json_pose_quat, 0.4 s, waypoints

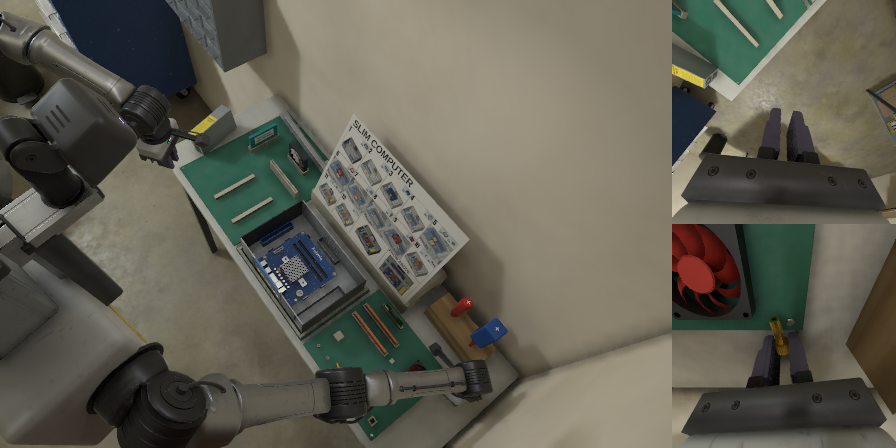R 506 -622 6, 0 0 -100, 100 -4 0, 15. L 390 231 323, 0 0 -100, -91 -41 0, 12. Base. Camera 136 -412 1254, 38 23 -90, 65 -76 8
{"right": {"position": [0.506, -0.622, 0.006], "rotation": [0.001, -0.720, -0.694, -0.001], "gripper": 0.015}, "left": {"position": [0.390, 0.231, 0.323], "rotation": [0.002, 0.839, -0.543, 0.001], "gripper": 0.012}, "base": [0.000, 0.000, 0.000]}

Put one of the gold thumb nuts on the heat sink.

{"right": {"position": [0.504, -0.620, 0.033], "rotation": [0.000, -0.719, -0.695, -0.001], "gripper": 0.011}, "left": {"rotation": [0.007, 0.842, -0.539, 0.005]}}
